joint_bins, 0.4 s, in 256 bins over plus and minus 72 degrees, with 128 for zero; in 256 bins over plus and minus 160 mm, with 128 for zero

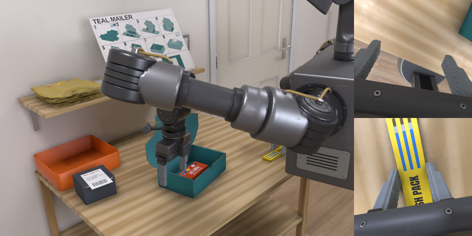R joints 87 74 -121 130 -45 -12 -122, 328 -341 19, 7 34 -94, 98 -21 0, 38. L joints 115 36 -116 129 -70 4 0, 439 244 177, 8 0 -100, 0 -100 0, 91. Torso joints 729. Camera -114 964 714, 55 -75 -37, -82 -57 -6

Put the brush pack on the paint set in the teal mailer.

144 122 138 136 110 138 151 67 128 128 128 127 128 128 127 211 128
